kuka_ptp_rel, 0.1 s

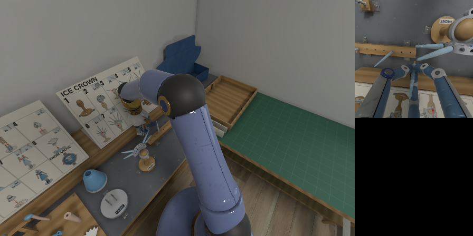R joints -20 32 9 92 -12 56 -68, 519 204 129, 5 -8 -100, -22 97 -9, 5, tips 0 -10 147, 8 5 147, -9 5 146. Torso joints 502. Base. Camera 18 135 727, 67 -14 -73, -20 -98 0

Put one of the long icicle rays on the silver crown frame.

PTP_REL {A1 -3.56, A2 -2.30, A3 -0.12, A4 1.62, A5 -2.86, A6 1.23, A7 2.82}
GRIP(0.0)
